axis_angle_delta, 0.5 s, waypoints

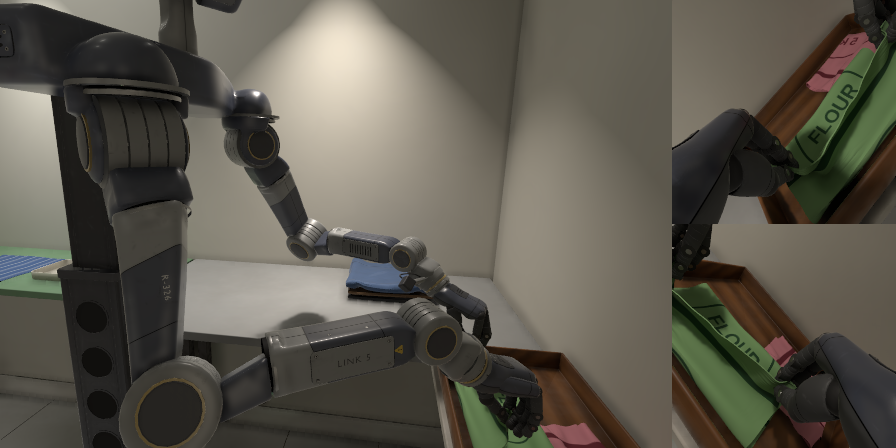R 582 -110 853, 20 9 -97, 90 38 23, 0, tips 16 49 121, 21 58 127, 4 49 123, -13 48 122, -28 50 109. L 584 103 847, 20 -9 -98, -89 39 -22, 0, tips 12 -44 124, 22 -48 125, 5 -51 127, -13 -47 121, -28 -49 109. Base. Camera 374 -640 1259, -11 97 -21, 99 11 2

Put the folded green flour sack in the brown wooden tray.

right position: 2.1 0.0 -1.0; rotation: -0.43 0.83 0.36 6.6; thumb: 0.4 2.6 -1.5; index: -0.1 -2.5 -1.1; middle: 0.1 -0.5 -0.3; ring: 0.0 0.0 0.0; little: 0.0 0.0 0.0
left position: 2.1 -0.1 -1.5; rotation: 0.39 0.72 -0.58 7.4; thumb: 0.8 -3.6 -2.1; index: -0.3 2.0 -1.1; middle: 0.0 1.4 -0.8; ring: 0.0 0.0 0.0; little: 0.0 0.0 0.0
base: 0.0 0.0 0.0
